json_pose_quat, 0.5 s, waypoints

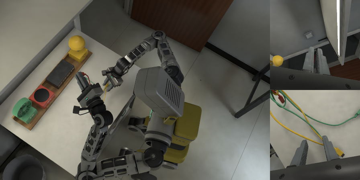R 388 -159 79, 31 36 -88, 76 -65 0, 35. L 457 28 530, 73 -68 9, -43 -36 83, 7. Base. Camera 214 473 1516, 0 -42 -91, -96 -27 12
{"right": {"position": [0.388, -0.159, 0.079], "rotation": [0.105, -0.881, -0.402, -0.224], "gripper": 0.035}, "left": {"position": [0.457, 0.028, 0.530], "rotation": [0.560, 0.671, 0.080, 0.479], "gripper": 0.007}, "base": [0.000, 0.000, 0.000]}

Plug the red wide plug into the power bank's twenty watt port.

{"left": {"gripper": 0.000}}
